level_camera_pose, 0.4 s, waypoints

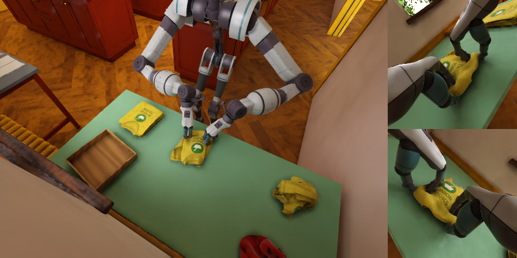R -8 949 642, 0 100 -10, -6 -10 -99, 31, tips 22 31 153, 30 83 155, 6 83 154. L 125 948 592, -8 100 -6, 81 10 58, 31, tips 22 -32 153, 30 -83 154, 6 -83 154. Base. Camera 974, 2 82 58, 100 -2 0
R498737410500600490494490401031t500500500i500500500m500500500 L531737398492600494581510558031t500500500i500500500m500500500 B500500500

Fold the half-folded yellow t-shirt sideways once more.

R498738409500600492493492401019t500506500i500491500m500494500 L530738397494600495581508559019t500493500i500505500m500506500 B501500500
